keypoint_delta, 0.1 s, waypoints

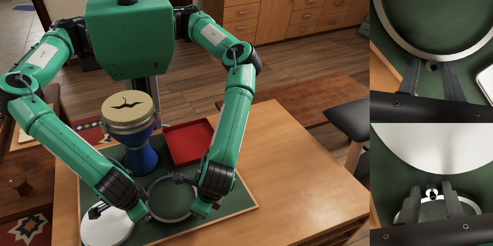R -155 722 383, 16 97 18, -59 -5 81, 32. L 18 724 396, -19 97 16, 44 -6 89, 32. Base. Camera 753, -3 68 74, 100 4 0

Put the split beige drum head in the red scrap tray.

R505466498494502509477503493 L501482499499501501501501500 B500500500
